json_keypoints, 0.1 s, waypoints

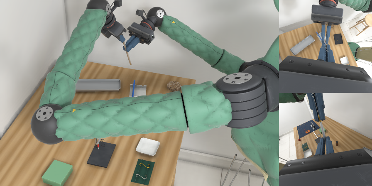R 753 119 1129, -18 93 -33, 98 19 1, 7. L 746 156 1191, 9 -56 -83, -100 -7 -6, 3. Camera -389 1003 2053, 60 -50 -63, -63 -78 3
{"right": {"points": [774.8, 8.2, 1168.8, 740.1, 116.8, 1129.0, 766.5, 122.0, 1129.3]}, "left": {"points": [735.9, 222.4, 1290.5, 734.7, 154.8, 1190.7, 757.6, 156.4, 1192.0]}}

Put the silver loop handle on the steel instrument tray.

{"right": {"points": [774.8, 7.5, 1168.4, 743.3, 116.8, 1129.0, 762.9, 120.7, 1129.2]}, "left": {"points": [759.7, 216.2, 1293.9, 740.3, 160.3, 1188.8, 760.1, 147.7, 1194.6]}}
